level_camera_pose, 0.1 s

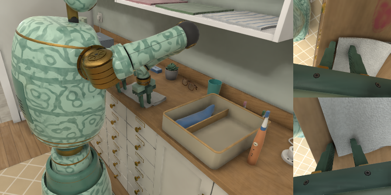R 12 585 976, 9 99 7, 76 -12 64, 34. L -119 584 1120, 14 98 12, 75 -18 63, 28. Base. Camera 600, 2 49 87, 100 -3 0
R503646494509599507576488564034 L470646530514598512575482563028 B500500500

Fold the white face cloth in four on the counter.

R503647494509599507576489564026 L470646530514598512575481563023
